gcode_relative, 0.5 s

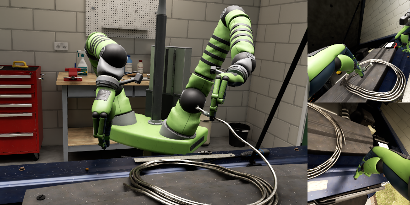R 692 229 71, -9 -2 -100, 96 27 -9, 0, tips 15 34 146, 14 53 144, 7 36 67. L 545 482 166, 54 -8 -84, -84 -9 -54, 0, tips 14 -33 146, 14 -50 144, 7 -37 66. Camera 1301 707 368, -86 -47 -22, -49 87 5

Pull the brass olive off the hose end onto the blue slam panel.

T1 G91 G1 X0.3 Y-0.5 Z-8.1
T2 G91 G1 X0.0 Y0.0 Z0.0 A0.0 B0.0 C0.0 S0.4
